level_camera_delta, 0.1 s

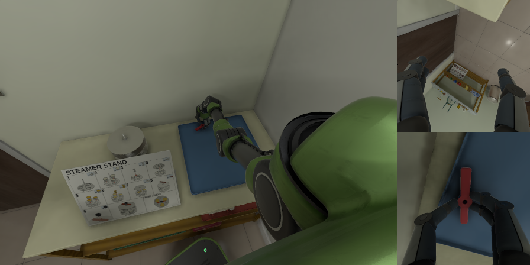R 25 843 734, 0 100 0, 71 0 -71, 19, tips 0 -18 145, 12 19 147, -12 17 146. L -759 699 22, -53 81 25, 31 46 -83, 126, tips 0 75 145, 12 -74 147, -12 -74 147. Base. Head -33 51. Camera 869, 0 78 62, 100 0 0

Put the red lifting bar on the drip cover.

R500462496500500500485t500506498i500494498m500496498 L500500500500500500500 B500500500 E499500
